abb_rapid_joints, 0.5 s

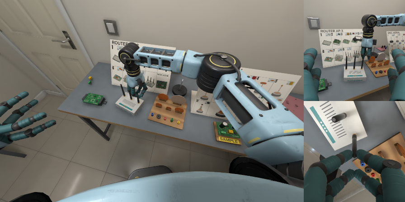R joints 88 5 -94 65 -87 89 -57, 506 8 998, -8 -4 -100, 45 -89 0, 3, tips 18 -9 131, 19 10 131, -19 6 130, -19 -6 130. L joints -28 16 59 140 -64 77 -134, 339 303 1181, 71 -70 -7, -70 -71 7, 112, tips 19 66 131, 19 -66 131, -19 -66 131, -19 66 131. Torso joints 767. Base. Camera 125 -9 1457, 57 -8 -81, -14 -99 0
T_ROB_R: MoveAbsJ [88.0,5.0,-94.1,64.8,-87.5,89.5,-57.0], vmax, fine, tool0;
T_ROB_R: g_MoveTo 3.1;
T_ROB_R: Set_thumb [18.2,-9.4,131.1];
T_ROB_R: Set_index [18.6,9.8,131.4];
T_ROB_R: Set_middle [-18.6,6.5,130.3];
T_ROB_R: Set_ring [-18.6,-6.4,130.3];
T_ROB_L: MoveAbsJ [-27.6,15.9,59.4,139.8,-63.8,77.1,-134.3], vmax, fine, tool0;
T_ROB_L: g_MoveTo 111.7;
T_ROB_L: Set_thumb [18.6,66.1,131.0];
T_ROB_L: Set_index [18.6,-66.1,131.0];
T_ROB_L: Set_middle [-18.6,-66.1,131.0];
T_ROB_L: Set_ring [-18.6,66.1,131.0];
Set_torso [766.7];
Set_base [0.0,0.0,0.0];

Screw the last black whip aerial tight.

T_ROB_R: MoveAbsJ [87.5,5.0,-93.9,64.5,-85.6,84.3,14.2], vmax, fine, tool0;
T_ROB_R: g_MoveTo 0.0;
T_ROB_R: Set_thumb [18.4,-5.0,129.5];
T_ROB_R: Set_index [18.6,3.1,128.8];
T_ROB_R: Set_middle [-18.6,2.9,128.4];
T_ROB_R: Set_ring [-18.6,-2.8,128.5];
T_ROB_L: MoveAbsJ [-27.8,15.5,59.1,139.6,-64.0,77.3,-134.9], vmax, fine, tool0;
Set_torso [769.7];
Set_base [0.0,-0.1,0.0];
